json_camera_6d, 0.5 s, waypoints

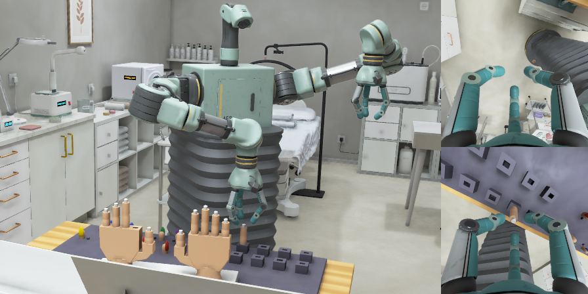R 65 199 1605, -4 97 22, -96 -9 26, 39, tips 0 -27 146, 24 14 147, -24 14 147. L 454 -102 1759, -4 98 22, -89 7 -46, 39, tips 0 27 147, 24 -14 147, -24 -14 147. Base. Camera 653, 4 -98 -22
{"right": {"position": [0.065, 0.199, 1.605], "rotation": [-0.278, 0.203, -0.939, -0.960, -0.095, 0.264], "gripper": 0.039, "thumb": [0.000, -0.027, 0.146], "index": [0.024, 0.014, 0.147], "middle": [-0.024, 0.014, 0.147]}, "left": {"position": [0.454, -0.102, 1.759], "rotation": [0.462, 0.211, -0.861, -0.886, 0.069, -0.459], "gripper": 0.039, "thumb": [0.000, 0.027, 0.147], "index": [0.024, -0.014, 0.147], "middle": [-0.024, -0.014, 0.147]}, "base": [0.000, 0.000, 0.000]}

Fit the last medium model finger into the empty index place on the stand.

{"right": {"position": [0.064, 0.239, 1.614], "rotation": [-0.275, 0.202, -0.940, -0.961, -0.093, 0.261], "gripper": 0.020, "thumb": [0.000, -0.017, 0.147], "index": [0.015, 0.009, 0.147], "middle": [-0.015, 0.009, 0.147]}, "left": {"position": [0.454, -0.102, 1.758], "rotation": [0.462, 0.209, -0.862, -0.886, 0.069, -0.458], "gripper": 0.040, "thumb": [0.000, 0.027, 0.147], "index": [0.024, -0.014, 0.147], "middle": [-0.024, -0.014, 0.147]}, "base": [0.000, 0.000, 0.001]}
